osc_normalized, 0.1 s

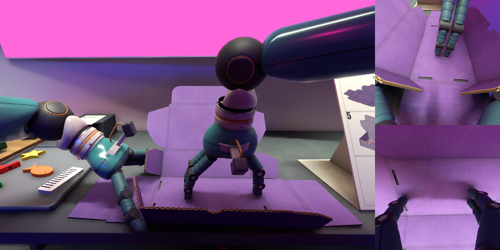R 510 -70 19, 19 2 -98, -2 100 2, 120, tips 0 -69 146, 12 68 147, -12 68 147. L 520 58 12, 1 -79 -61, -100 1 -2, 126, tips 0 102 126, 12 -102 129, -12 -102 129. Base. Head 0 17. Camera 200 0 246, 96 0 -30, 0 -100 0

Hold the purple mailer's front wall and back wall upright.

[0.000, 0.000, 0.000, 0.000, 0.000, 0.000, -0.67, 0.000, 0.000, 0.000, 0.000, 0.000, 0.000, 0.000, 0.000, 0.000, 0.000, -0.009, 0.002, 0.000, 0.000, 0.000, -1.00, 0.000, 0.000, 0.000, 0.000, 0.000, 0.000, 0.000, 0.000, 0.000, 0.000, 0.000, 0.000, 0.000, 0.000]
